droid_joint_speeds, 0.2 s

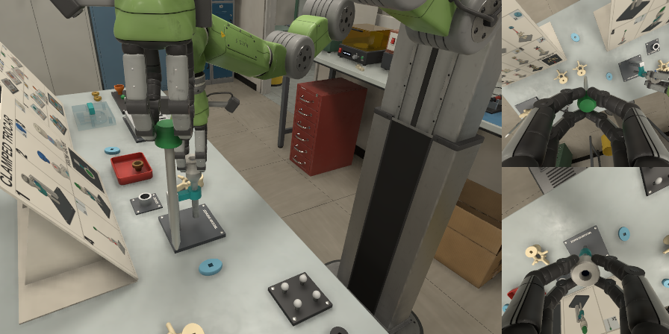R joints -19 18 37 58 119 149 73, 560 -33 1030, 0 0 -100, 43 90 0, 17, tips 19 -16 146, 18 17 146, -18 18 146, -18 -17 146. L joints 1 54 46 15 63 -152 127, 672 206 1227, 0 0 -100, -43 -90 0, 1, tips 19 9 145, 18 -7 145, -18 -5 145, -18 6 146. Torso joints 835. Base. Camera 770 550 1389, -44 -74 -52, -87 49 4

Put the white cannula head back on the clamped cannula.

[0.00, 0.18, -0.41, 0.32, -0.19, 0.24, 1.85, 0.98, 0.000, 0.000, 0.000, 0.000, 0.000, 0.000, 0.000, 0.000, 0.000, 0.000, 0.000, 0.000, 0.00, 0.00, 0.00, 0.00, 0.00, 0.00, 0.00, 1.00, 0.000, 0.000, 0.000, 0.000, 0.000, 0.000, 0.000, 0.000, 0.000, 0.000, 0.000, 0.000, 0.000, 0.000, 0.000, 0.00]
